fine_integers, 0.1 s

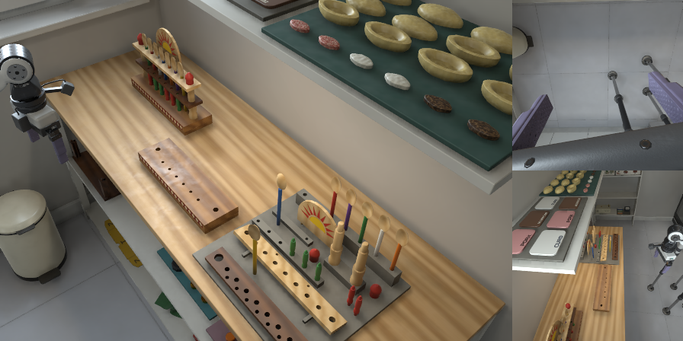R 598 211 353, 0 0 -100, 0 -100 0, 110. Base. Camera 251 -721 1101, 56 47 -69, 65 -76 0
59753,21149,35270,31409,-1,30,11000,0,0,0

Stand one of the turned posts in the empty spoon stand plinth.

59932,21097,35172,31413,-3,3,11000,2585,-351,0
